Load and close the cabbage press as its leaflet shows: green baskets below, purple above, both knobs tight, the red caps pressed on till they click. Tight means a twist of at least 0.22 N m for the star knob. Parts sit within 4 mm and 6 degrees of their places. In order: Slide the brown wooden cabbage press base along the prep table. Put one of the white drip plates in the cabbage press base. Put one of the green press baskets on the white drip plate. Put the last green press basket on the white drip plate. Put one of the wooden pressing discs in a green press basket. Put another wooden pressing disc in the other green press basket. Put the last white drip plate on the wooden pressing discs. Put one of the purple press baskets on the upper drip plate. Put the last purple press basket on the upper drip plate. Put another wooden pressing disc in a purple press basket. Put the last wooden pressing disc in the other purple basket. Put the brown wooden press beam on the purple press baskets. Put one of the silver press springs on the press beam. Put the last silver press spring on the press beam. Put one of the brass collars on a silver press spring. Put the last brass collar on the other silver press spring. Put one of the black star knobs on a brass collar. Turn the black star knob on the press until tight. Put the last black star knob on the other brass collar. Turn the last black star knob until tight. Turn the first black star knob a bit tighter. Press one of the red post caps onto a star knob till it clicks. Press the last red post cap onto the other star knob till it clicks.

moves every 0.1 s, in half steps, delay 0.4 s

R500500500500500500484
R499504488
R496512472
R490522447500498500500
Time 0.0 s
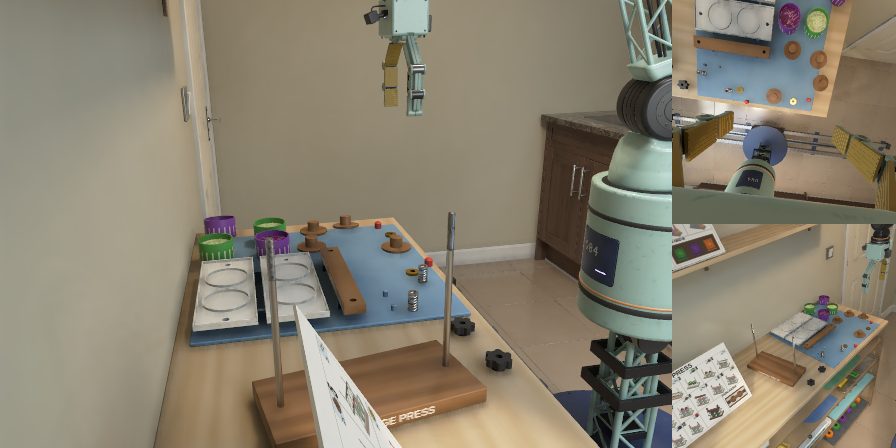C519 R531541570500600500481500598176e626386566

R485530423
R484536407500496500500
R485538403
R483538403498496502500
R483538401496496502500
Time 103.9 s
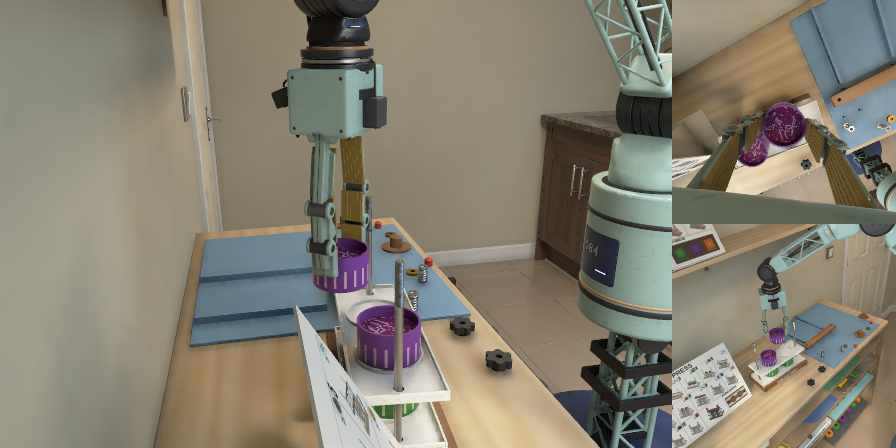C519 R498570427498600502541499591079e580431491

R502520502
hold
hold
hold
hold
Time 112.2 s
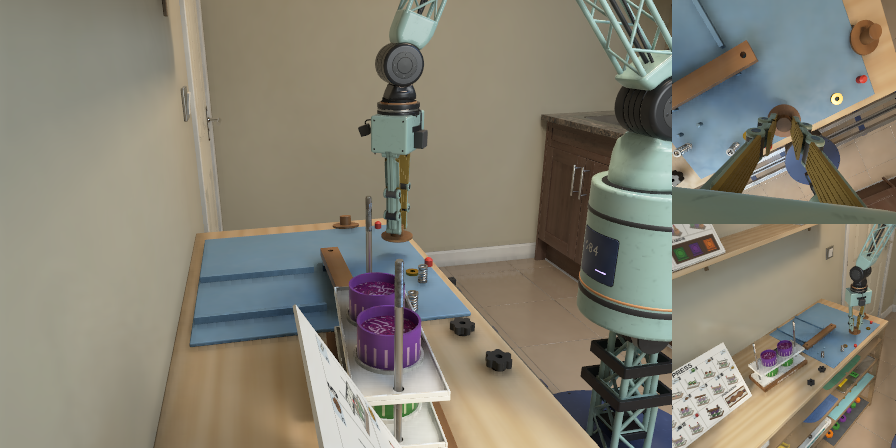C519 R526598542500600502542499591028e580409551

R495470397
R495470395
R493470395
R493470397
R493470397
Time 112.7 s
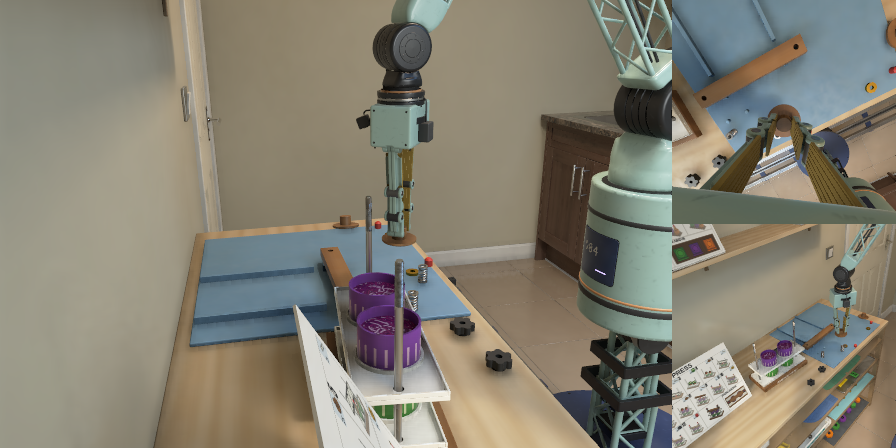C519 R525589514500600502542498591028e587407535

R493470395
R495470397
R495470397
R495470395
R493472395
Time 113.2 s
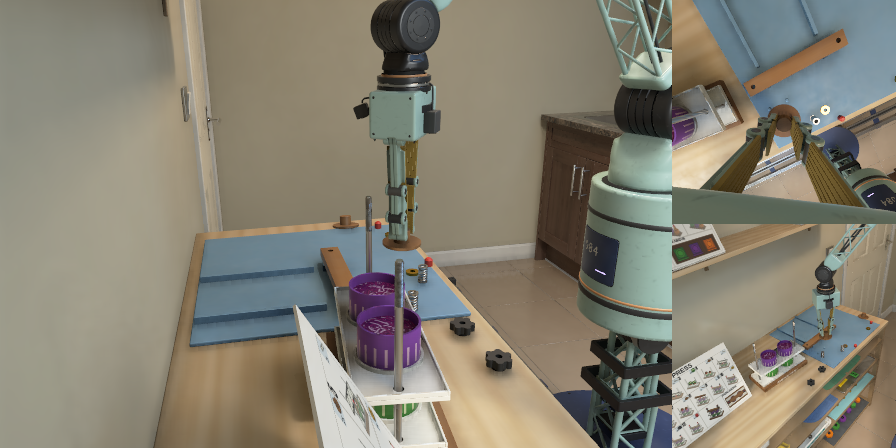C519 R523580485500600502542498591028e592408522

R491472397
R491474397
R489478397
R485480395
R481486394
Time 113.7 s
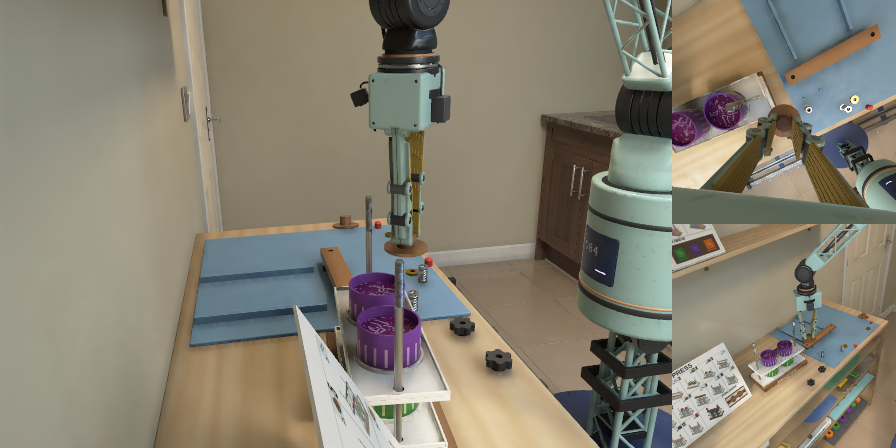C519 R522572456500600502542498591028e595411509

R479492394
R475500394
R471506400
R470514412
R473518430
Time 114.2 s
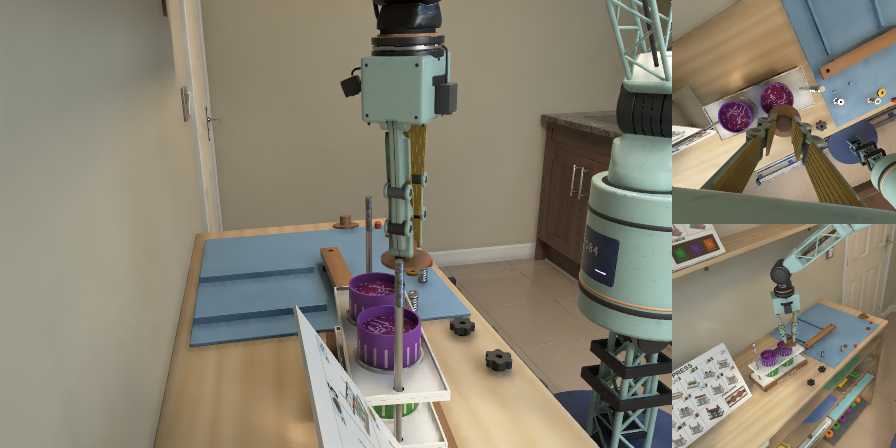C519 R518566428501600502542498591028e594419495

R481526459
R491528483
R496518496
R498508502
hold
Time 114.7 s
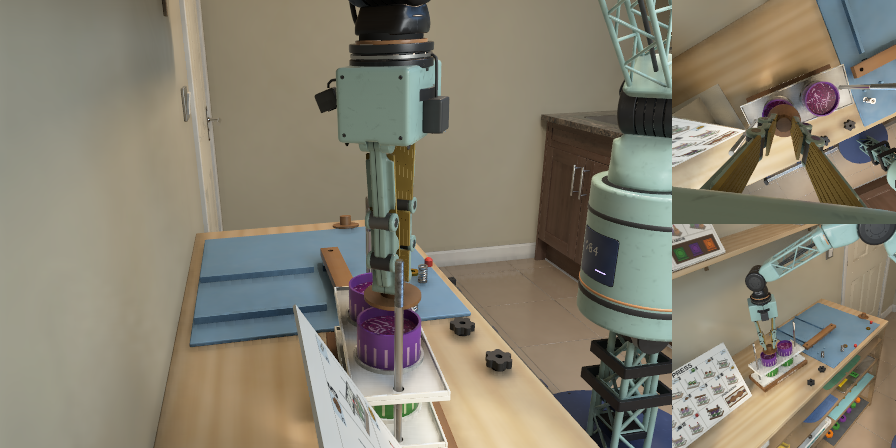C519 R511568404501600502542497591028e587434479

hold
R500500500
hold
hold
R500506500
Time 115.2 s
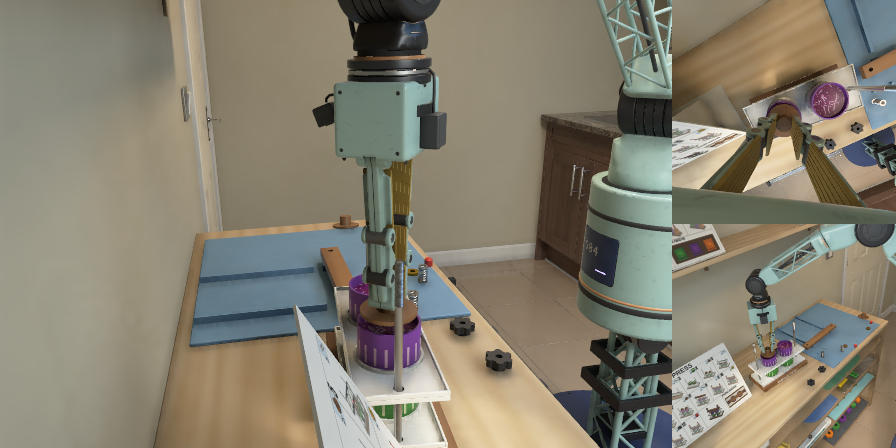C519 R510571403500600500542500591028e586436478

R500512500500502500500
R500518500
R500520500
R500520500
R500518500
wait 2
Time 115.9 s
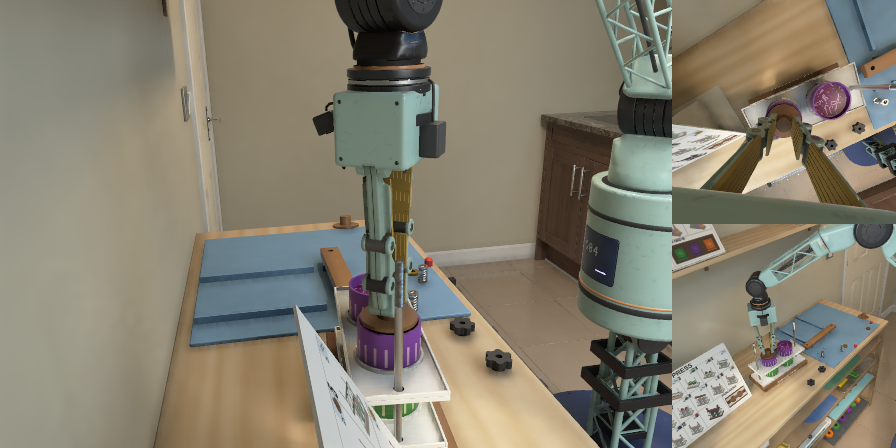C519 R511574403500600500543500590028e586437477

R500500500
hold
R500500500500500500514
R500500500500500500513
hold
hold
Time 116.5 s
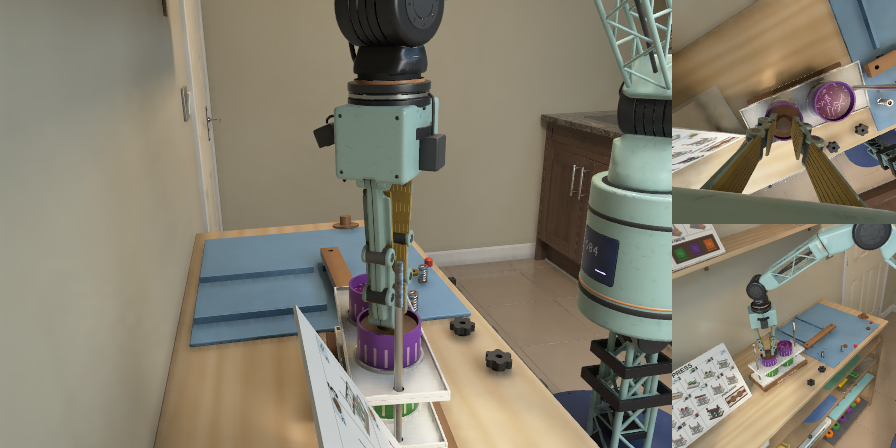C519 R510577403500600500543500590028e585438476

hold
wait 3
R500482500
R502462502500500500506
R509456519
R517468541
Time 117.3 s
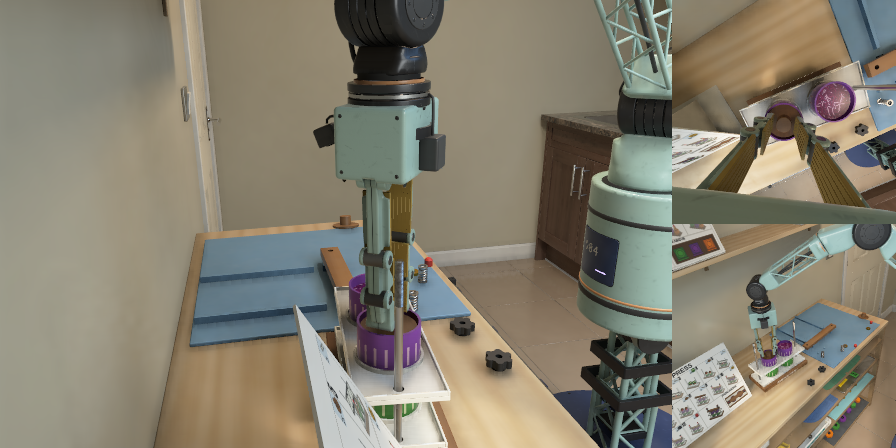C519 R510577403500600500543500590042e585438476

R525482568
R532492590498500498500
R531500600
R527502604
R521504604500500498500
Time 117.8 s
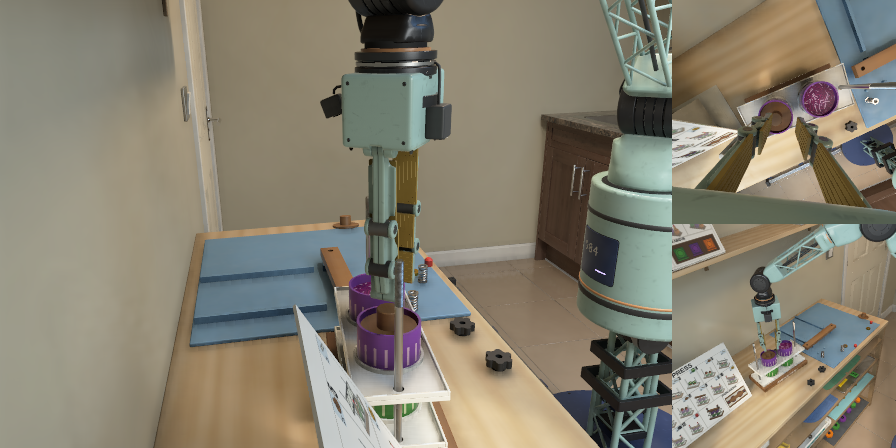C519 R513569409500600500543500590048e588431481

R515508607
R508510609
R503512606502500496500
R497512604500500496500
R493514606
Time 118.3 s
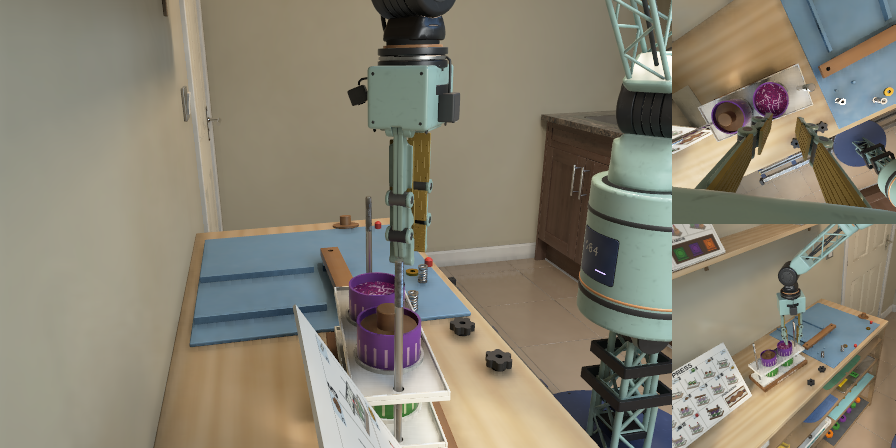C519 R521570437499600497543503590048e595416498

R487516605
R483518603502500498500
R481518603500500500500
R483518605500500500500
R483518605
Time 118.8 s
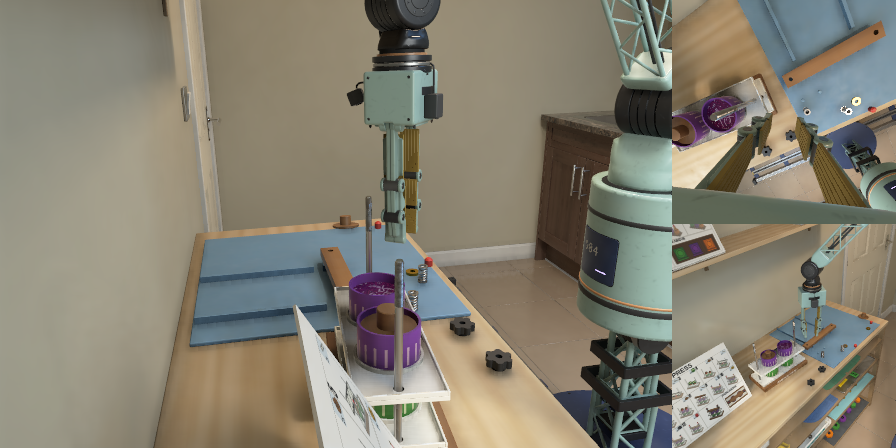C519 R520573467501600495543505590048e594409515

R481518603502500498500
R481518603500500498500
R481518603500500500500
R483518603
R483518603502500500500
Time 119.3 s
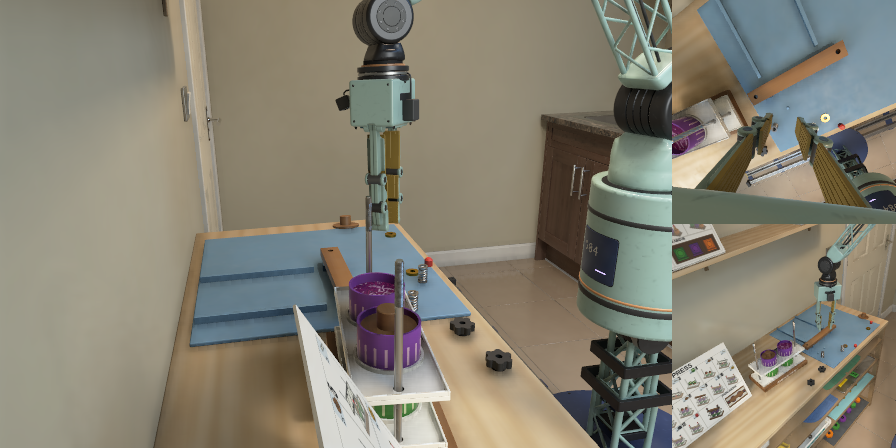C519 R516578496501600492542506590048e589407530

R481518603502500500500
R481518603500500500500
R481518603
R481520605502502500500
R481520603502502500500
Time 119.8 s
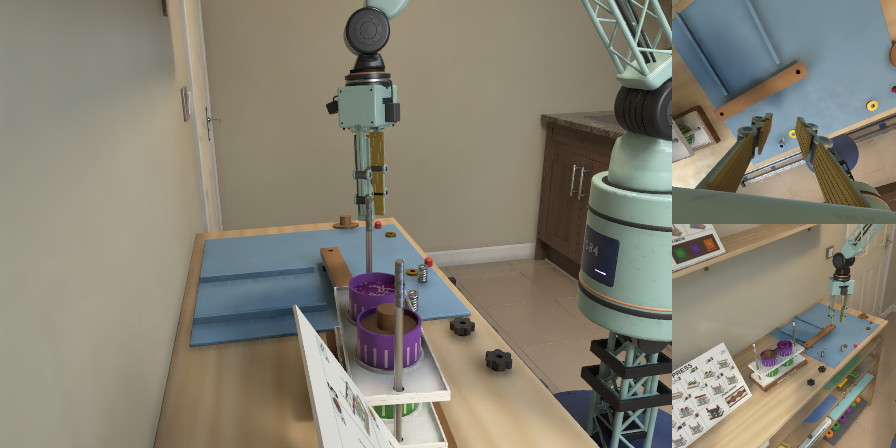C519 R511583524502599490542508590048e583408546

R481518603502500500500
R481518603502500500500
R483520603500500500500
R483520603
R481518603502500502500
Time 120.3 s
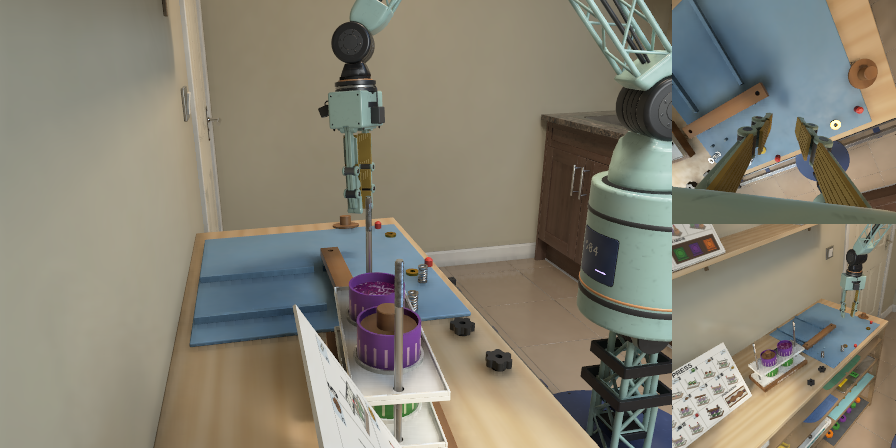C519 R506588553503599487543511590048e577411563

R481518603502500500500
R481518603502500500500
R484520591500500500500
R487518575
R493522546
